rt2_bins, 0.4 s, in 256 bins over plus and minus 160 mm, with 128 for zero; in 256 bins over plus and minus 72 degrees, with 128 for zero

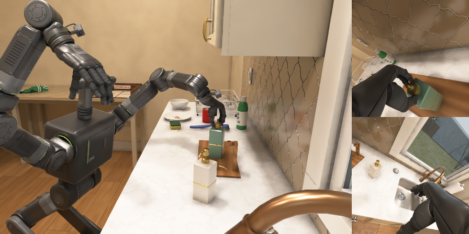R 372 -340 399, 0 0 -100, 100 0 0, 96, tips 15 -12 123, 21 106 124, 4 106 125, -13 107 122, -28 104 102. L 596 239 173, 2 4 -100, -52 -85 -5, 25, tips 16 -29 123, 24 -70 125, 6 -66 124, -10 -40 61, -21 -39 55. Base. Camera 812 -888 546, -33 90 -29, 94 35 0

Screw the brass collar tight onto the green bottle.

0 128 128 128 128 128 128 0 128 128 128 128 128 128 128 128 128 128 128 128 128 128 128 128 129 128 128 128 54 230 128 128 128 128 128 128 128 128 128 128 128 127 128 128 127 128 128 128
